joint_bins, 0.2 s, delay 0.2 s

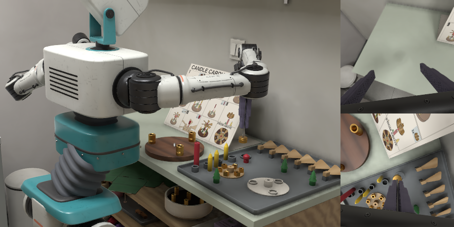R joints 93 29 -84 75 91 -98 -8, 551 -172 131, 0 0 -100, 82 -58 0, 5. L joints -19 63 47 133 -115 103 -142, 371 474 159, 47 17 -87, 34 -94 0, 128. Torso joints 310. Base. Camera -683 -1168 618, 64 72 -28, 75 -66 2

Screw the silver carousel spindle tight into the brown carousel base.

129 124 127 139 131 130 79 0 127 127 128 128 127 127 128 255 130 128 128 128
